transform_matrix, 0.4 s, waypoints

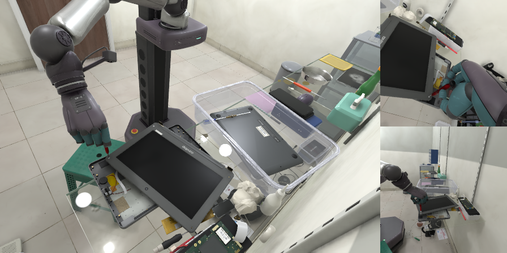R 511 -565 92, 5 7 -100, 99 -12 4, 0, tips 18 35 107, 19 55 108, 7 45 63, -11 44 56, -22 42 51. Camera 878 -664 503, -48 53 -70, 65 75 12
matrix: 0.120 0.991 0.053 0.511 0.990 -0.124 0.068 -0.565 0.074 0.045 -0.996 0.092; gripper: 0.000; thumb: 0.018 0.035 0.107; index: 0.019 0.055 0.108; middle: 0.007 0.045 0.063; ring: -0.011 0.044 0.056; little: -0.022 0.042 0.051

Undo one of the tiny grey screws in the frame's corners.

matrix: 0.394 0.917 0.070 0.509 0.916 -0.397 0.052 -0.565 0.075 0.043 -0.996 0.096; thumb: 0.018 0.040 0.105; index: 0.019 0.051 0.105
